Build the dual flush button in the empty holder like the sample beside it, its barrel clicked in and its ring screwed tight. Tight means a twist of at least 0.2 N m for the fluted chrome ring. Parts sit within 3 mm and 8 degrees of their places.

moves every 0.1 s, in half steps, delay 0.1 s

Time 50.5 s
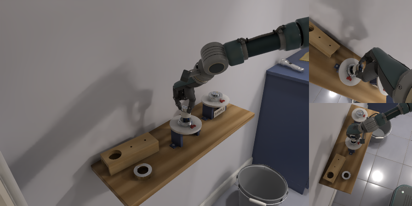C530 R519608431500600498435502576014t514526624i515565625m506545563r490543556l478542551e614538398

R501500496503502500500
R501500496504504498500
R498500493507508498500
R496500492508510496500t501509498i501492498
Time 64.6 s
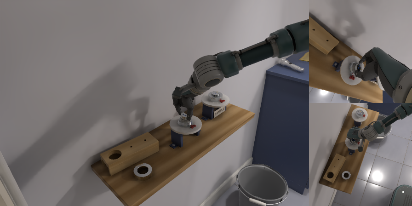C530 R519615430509599508441499581016t515526625i515568625m507545563r489543556l478542551e608539398

R500508497t500499500i500499500
R500504497i500501500e496498499
Rt500498500i500501500
Rt500498500i500502500
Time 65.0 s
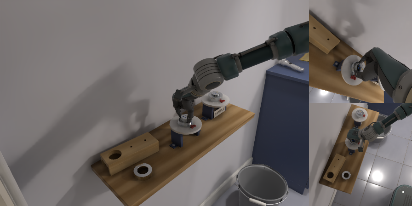C530 R519616430509599508440499580019t515524625i514570626m507545563r489543556l478542551e608539398

Rt500497500i500502500
Rt500493500i500507500m500499504r500498504l501498502
Rm500498507r500499504l500499503
Rt500496500i501504500m500498507r500498507l501498506
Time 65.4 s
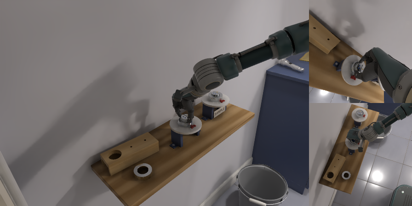C530 R519616430509599508440499580025t515519625i514574626m507545565r490542557l478541552e608539398

Rm499499507l500500504
Rr500500504
Rt500499500i500501500m500500503r500500502l500500502
R500490497t500493500i500507500r500500502
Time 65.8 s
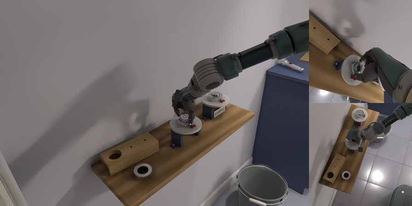C530 R519616430509599508440499580028t515517625i515576626m506543573r490541563l478540557e608539398

R501476496t500488500i500512500m500500501
R499458494t500487500i500513500r500500502l501500501
R498446493501496498500
R488448486503484500500
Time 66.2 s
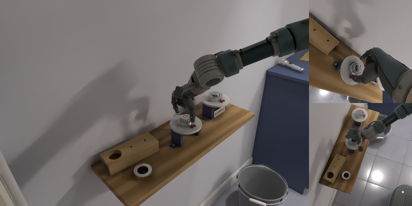C530 R519610430509599508440499580046t515505625i515589626m506543574r490541565l478540559e609536397

R481460476505472496500l500499501
R471478463506456495500e498486496
R464490455508444493500e492490497
R460498450509438494500
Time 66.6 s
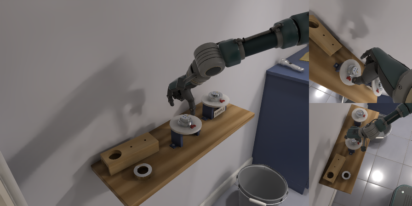C530 R514604424509598515420498560050t515502625i515591626m506543574r490541566l478539560e609533397

R460500450509438494500l501500500
R460508450508436496500
R460512450510436497500
R463522449510436500500e483518502
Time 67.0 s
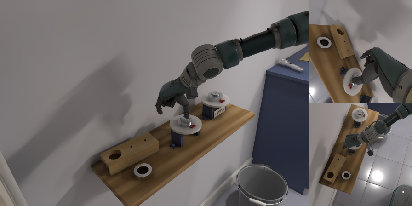C530 R506604416505597523403499525050t515502625i515591626m506543574r490541566l479539560e607535397

R461528448510438503500e480522503
R462534451510438503500e478530503
R462536451510436503500
R462534451512436504500
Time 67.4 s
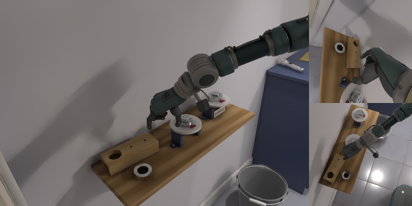C530 R498610407493595530402498482050t515502625i515591626m506543574r490541566l479539560e602540397

R462534451512436504500
R463536452512436504500
R463540452511436506500
R464542455510438507500
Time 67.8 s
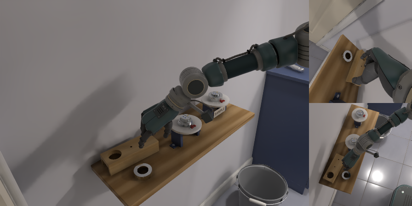C530 R489619396475592530422499437050t515502625i515591626m506543574r490541566l479539560e597554398

R466542459507442508500e465572486
R474532468505456506500
R483522477505470504500
R492510487503484502500
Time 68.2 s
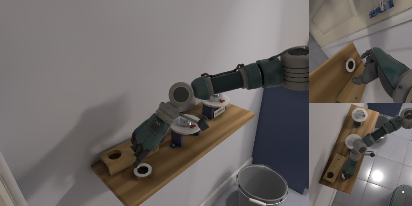C530 R483626390463590523446500416050t515502625i515591626m506543574r490541566l479539560e590565395

hold
R501500498502500501500
hold
hold
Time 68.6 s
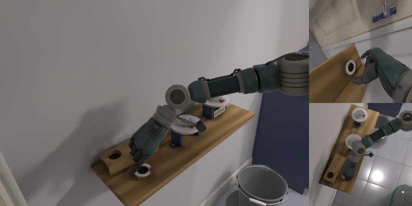C530 R482627389462589523448500415050t515502625i515591626m506543574r490541566l479539560e590566395

hold
R498510499
R498522499
R500534500
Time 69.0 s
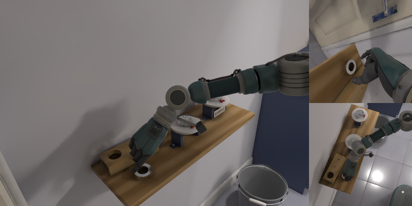C530 R482629390462589523448500415050t515502625i515591626m506543574r490541566l479539560e590567395

R500538500
R498534499
R498528496t500501500i500499500
R500518497t500503500i500496500
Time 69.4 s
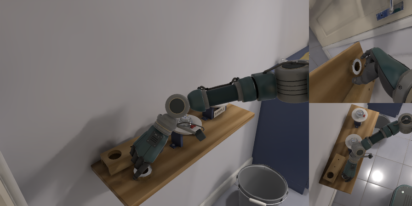C530 R482636390462590523448500415049t515503625i515591626m506543574r490541566l479539560e589572394

R501514498
Rt500503500i500496500
R500502497t500503500i500496500
hold
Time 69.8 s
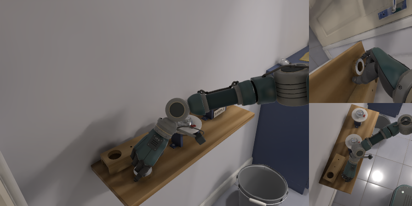C530 R482638390462589523448500415043t515506625i515585626m506543574r490541566l479539560e589573393

Rt500503500i500496500
Ri500496500
Rt500503500i500496500
Ri500496500
Rt500503500i500495500
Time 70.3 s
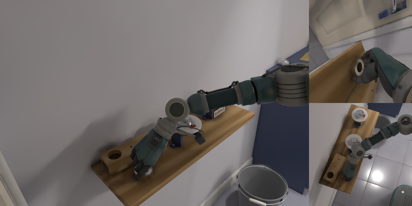C530 R482638390462589523448500415038t515509625i515580626m506543574r490541566l479539560e589573393

hold
Rt500506499i500494499r500500499l500500499
Rt501514499i501486498m500500497r500500497l500500497
Rt501522497i502479496l501500497
Ri502480496m500500497r500500497
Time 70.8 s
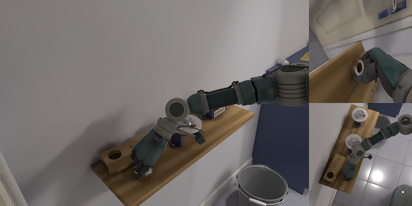C530 R482638390462589523448500415035t515511624i515577625m506543572r490541564l479539557e589573393

R500494497t501524496i502478495m500500497r500500497l501501497
R500484497i502477495m500500497
R503468500m500500497r500500497e501478506
R508450503m500500497r500501497l500500498
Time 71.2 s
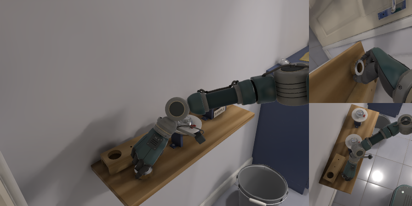C530 R482635390462589523448500415034t515511624i514577625m506543568r490541561l479540554e589571394

R518434516
R529424527t501523497m500500497r500501497l500500498
R540418540
R546418545e542462514
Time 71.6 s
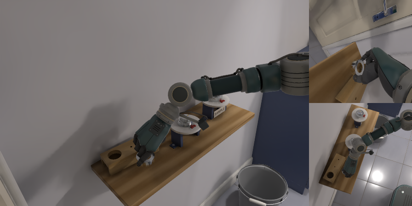C530 R486622395462589523448500415034t515511624i514577625m506543565r490541558l479540552e596564397

R551426551m500501498r500501498l500501499e543464513
R557438558501498498500e546474509
R562460564e548488506
R568478572e549496505
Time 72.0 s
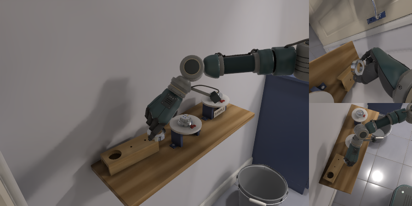C530 R497608406462589523448500414035t515511624i514577625m506544563r490542556l478541551e605558399

R572494574e545506504
R573500576e540506503
R567504571
R558510562
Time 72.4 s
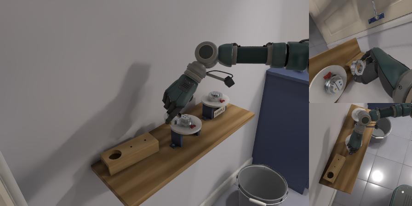C530 R514607423462589523449500414035t515511624i514577625m506544563r490542556l478541551e614559400

R545516544
R525514524500500500500
R511508508
R503504500
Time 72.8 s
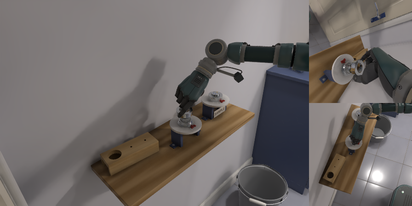C530 R520610430462590523449500414035t515511624i514577625m506544563r490542556l478541551e617561400

R500500497
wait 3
R500500497
R501504498500500497500t500523496m500501500r500501500l500501500
R501508498
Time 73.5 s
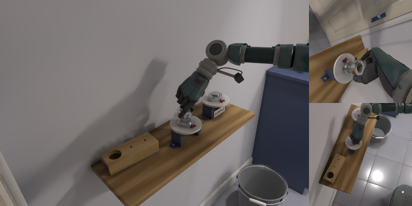C530 R520611430462590523449500414035t515511624i514577625m506544563r490542556l478541551e617561400

R501510498500500497500
R501510498
R500510497
R501510496
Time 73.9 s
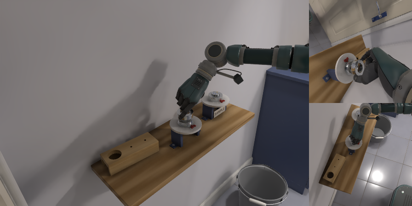C530 R520613430464590523449501414035t514511624i514577625m506545563r490543556l478542551e616562399

R501512496
R501512496
R500512497
R500510497
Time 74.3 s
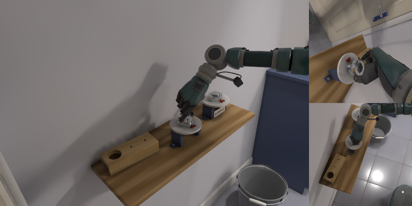C530 R520616430464590522449501414035t514511624i514577625m506545563r490543556l478542551e616563399

R500510497e496502499
R500510497e496500499
R500510497
R500512497
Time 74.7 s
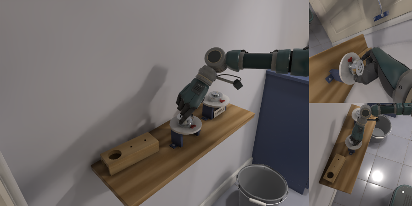C530 R521618430463590523449501414035t513511624i514577625m506545563r490543556l478542551e616563399

R500498497
Rt504523497
hold
hold
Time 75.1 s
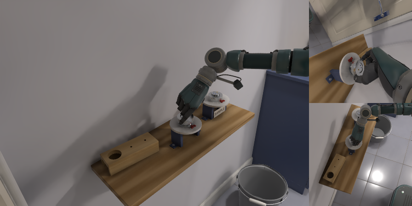C530 R521618430464590522449501414035t514511624i514577625m506545563r490543556l478542551e615563399

hold
hold
R498498496497510498500
R497498498492520497500
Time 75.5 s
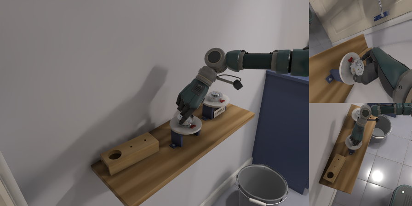C530 R520618430464591523447500415035t515511624i514577625m506545563r490543556l478542551e616563399

R497498498488532493500
R497498498486540492500
R497498498484544491500
R497498498483544492500e506486502
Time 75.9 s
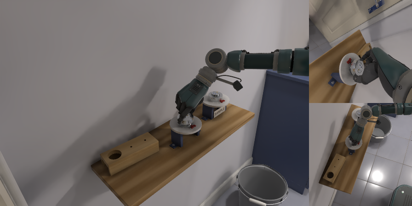C530 R520618431473594522430497429035t515511624i514577625m506545563r490543556l478542551e618562399

R496498499483544492500
R496498499483546492500
R496500499483546492500
R497500500483546492500
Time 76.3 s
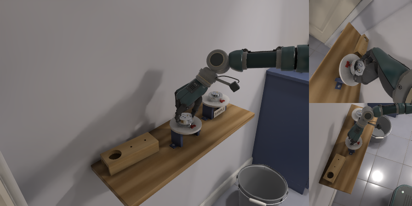C530 R520617431486598516409494459035t514511624i514577625m506545563r490543556l478542551e619559400

R497500500483546490500
R497500500483546490500e494474501
R497500500482546491500
R499500502483544492500
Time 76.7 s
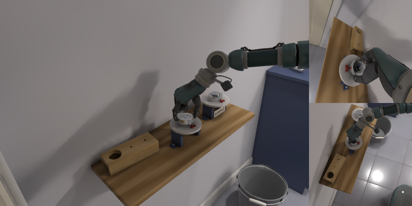C530 R520617431495599509401496486035t514511624i514577625m506545563r490543556l478542551e619554400

R500500500488536493500
R498502499491526496500
R500502497494514498500
R500502497497506498500
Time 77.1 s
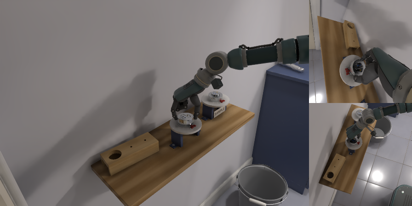C530 R520617432499600501400499509035t514511624i514577625m506545563r490543556l478542551e618551400

hold
hold
hold
R501500496t501512499i502489498
R501498496t500499500i500499500
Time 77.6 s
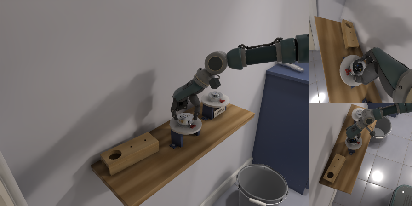C530 R520617432500600500401500510036t514511624i514577625m506545563r490543556l478542551e617551400

Ri500501500
Rt500498500i499501500
Rt500498500i500502500
R502498497t500498500i500502500
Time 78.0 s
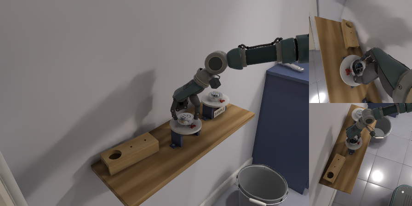C530 R520617432500600500401500510039t514508624i514579625m506545563r490543556l478542551e618551400

R518504493t501493500i501510500m500499504r500498503l501498502
R535508494t501491500i501513500m500500506r500497504l500499503e531502499
R542508511t501494500i501511500m500500506r500498507l501498506e528506499
R538502529i501504500m500500506l500500504e518508499
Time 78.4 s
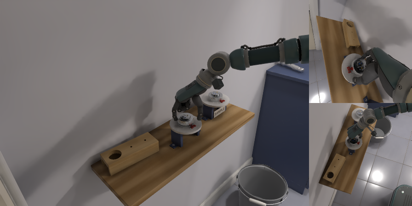C530 R525618432500600500400500510056t515500624i515597625m506545568r490540560l478540554e622551400

R540502533t500501500m500499505r500500504l500500502e518510499
R547502521i500493501m500499504l500500502
R554500498500500500500i500489502r500500502
R554500476i502487503m500500501r500500502
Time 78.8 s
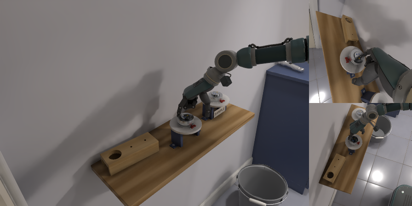C530 R533619437499600500401499511057t514501624i512601623m506544574r490540564l478540558e629552399

R539500455i504487503l500500501
R519500442i505491502
R495500441i505496501
R477500448i503501500l501499501e494490501
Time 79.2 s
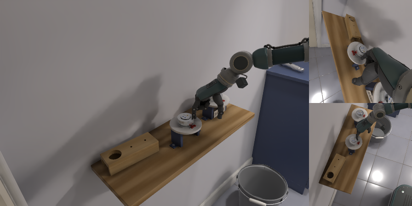C530 R539618429499600500401499511048t515501624i515585626m506544574r490540566l478540559e637551397

R462502461i502504500e474486505
R451500475i501507500e458494509
R448500496i499509499e450502510
R450500517i499511499
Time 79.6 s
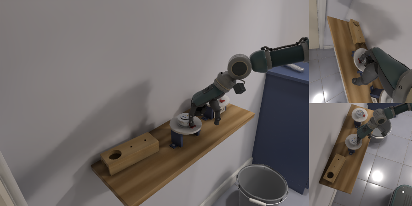C530 R532619423500600500400500510048t515501624i518585627m506544574r490540566l479539560e630549398

R462498537i499511498
R478498551i498508498
R501498551i497503499
R519496547i496499500
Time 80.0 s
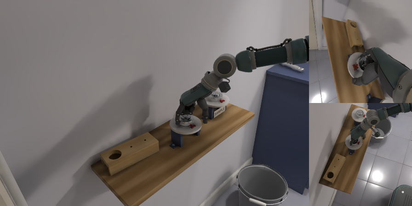C530 R525619430500600500400500509055t515501624i519599624m506544574r490540566l479539560e623552399

R535496534i496495501
R547496521i496491501
R554496498i498489502
R551498476i501487503e546494492
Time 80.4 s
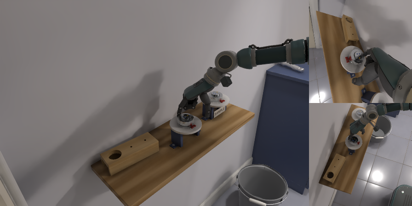C530 R532619437500600500401500510056t515501624i511601623m506544574r490540566l479539560e629553399

R537498455i503488503e542486491
R518498443i504492502e530490493
R495500441i504497501
R479500449i503502500
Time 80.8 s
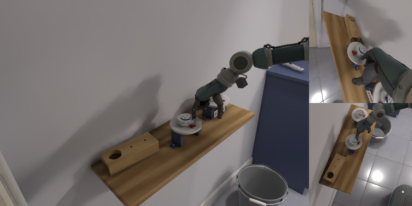C530 R539619430499600500401499511049t515501624i514586626m506544574r490540566l479539560e636550397

R462500461i502505499
R453500477i501508499
R447498497i500511499
R450498517i499513499
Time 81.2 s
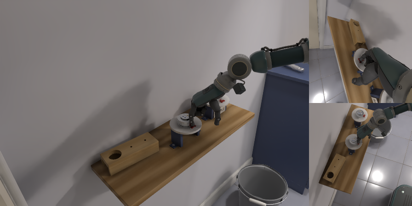C530 R532619423500600500400500510048t515501624i518584626m506544574r490540566l479539560e630550398

R461498538i498512498
R474498548i498508498
R475496536i497503499e462506504
R471496515i497499500e463502502
